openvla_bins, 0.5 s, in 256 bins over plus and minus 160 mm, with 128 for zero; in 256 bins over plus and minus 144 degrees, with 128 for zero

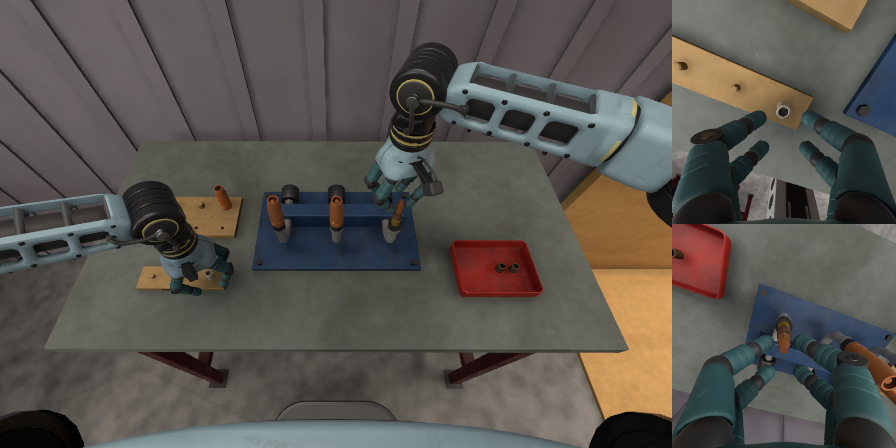R 105 -48 567, 0 55 84, -94 28 -18, 19, tips 18 -18 131, 19 18 131, -19 18 131, -19 -18 131. L -251 105 627, 0 55 84, 92 -32 21, 35, tips 19 25 131, 19 -25 131, -19 -24 131, -19 25 131. Base. Head 0 57. Camera 632, 0 -55 -84

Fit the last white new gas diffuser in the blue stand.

127 128 128 128 126 126 18 128 133 128 128 123 128 128 123 128 128 133 128 128 128 128 128 128 128 79 128 128 128 128 128 128 128 128 128 128 128 128 128 128 128 128 128
